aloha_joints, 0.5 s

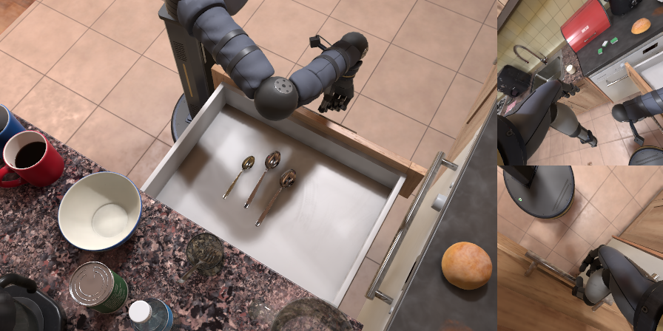R joints 83 32 -107 104 76 -89 -7, 425 -201 895, -10 -81 -57, 7 57 -82, 3, tips 17 33 106, 18 60 108, 7 43 74, -10 40 66, -22 39 59. L joints 131 10 -83 93 -85 98 -97, 438 -53 1331, 0 0 -100, -100 0 0, 96, tips 15 12 123, 21 -106 124, 4 -106 125, -13 -107 122, -28 -104 102. Torso joints 737. Camera 563 -901 2063, -20 37 -91, 91 42 -3
[2.294, 0.178, -1.443, 1.617, -1.487, 1.709, -1.693, 1.00, 0.015, 0.012, 0.123, 0.021, -0.106, 0.124, 0.004, -0.106, 0.125, -0.013, -0.107, 0.122, -0.028, -0.104, 0.102, 1.442, 0.553, -1.865, 1.817, 1.322, -1.562, -0.126, 0.03, 0.017, 0.033, 0.106, 0.018, 0.060, 0.108, 0.007, 0.043, 0.074, -0.010, 0.040, 0.066, -0.022, 0.039, 0.059, 0.737]

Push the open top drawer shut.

[2.295, 0.171, -1.444, 1.609, -1.488, 1.709, -1.694, 1.00, 0.015, 0.012, 0.123, 0.021, -0.106, 0.124, 0.004, -0.106, 0.125, -0.013, -0.107, 0.122, -0.028, -0.104, 0.102, 1.454, 0.738, -1.893, 1.895, 1.275, -1.537, -0.223, 0.00, 0.017, 0.038, 0.106, 0.019, 0.051, 0.108, 0.007, 0.043, 0.073, -0.010, 0.040, 0.066, -0.021, 0.039, 0.059, 0.738]
